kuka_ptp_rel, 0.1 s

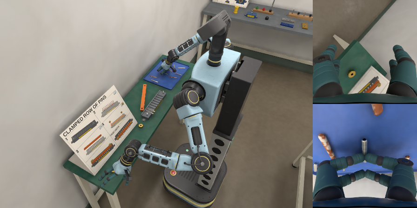R joints 85 59 -123 92 54 -36 -26, 542 -349 11, 45 -4 -89, 10 100 0, 0, tips 19 -7 109, 19 7 109, -19 6 107, -19 -6 108. L joints -52 29 49 125 26 -72 -136, 241 600 84, 23 50 -84, 50 68 54, 112, tips 19 66 131, 19 -66 131, -19 -66 131, -19 66 131. Torso joints 695. Base. Camera -191 911 1134, 37 -59 -72, -85 -53 1

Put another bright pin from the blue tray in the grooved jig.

R: PTP_REL {A1 0.68, A2 0.31, A3 0.41, A4 2.26, A5 -0.74, A6 -1.81, A7 1.08}
